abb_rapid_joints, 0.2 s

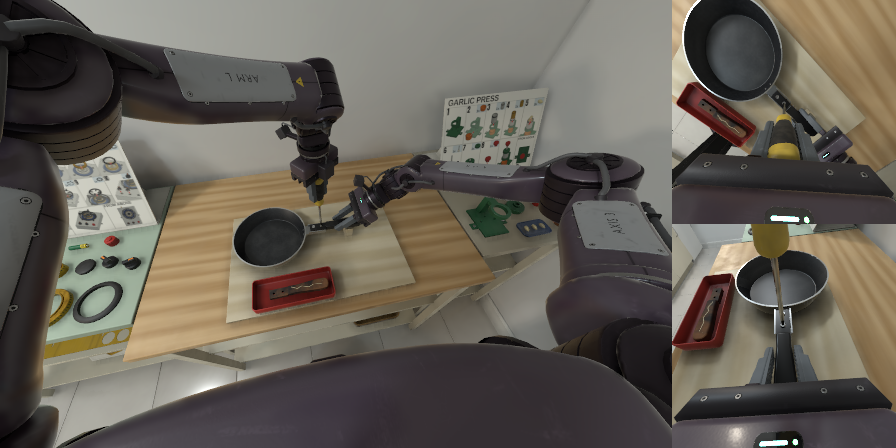R joints 82 46 -110 82 -29 37 -132, 543 -104 71, 0 77 -64, 100 0 0, 28. L joints 120 -9 -128 68 -59 43 28, 544 -49 210, 0 0 -100, 63 -78 0, 29. Torso joints 730. Base. Camera 129 -17 633, 58 -11 -80, -19 -98 0
T_ROB_R: MoveAbsJ [82.3,45.9,-109.9,81.6,-29.4,36.8,-132.4], vmax, fine, tool0;
T_ROB_R: g_MoveTo 27.9;
T_ROB_L: MoveAbsJ [120.2,-9.0,-128.3,68.3,-59.1,42.9,27.9], vmax, fine, tool0;
T_ROB_L: g_MoveTo 28.6;
Set_torso [730.4];
Set_base [0.0,0.0,0.0];

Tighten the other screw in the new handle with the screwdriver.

T_ROB_R: MoveAbsJ [82.3,45.9,-109.9,81.7,-29.5,36.8,-132.3], vmax, fine, tool0;
T_ROB_R: g_MoveTo 0.0;
T_ROB_L: MoveAbsJ [120.2,-9.1,-128.5,68.2,-59.1,43.1,1.8], vmax, fine, tool0;
T_ROB_L: g_MoveTo 0.0;
Set_torso [729.0];
Set_base [0.0,0.1,0.0];
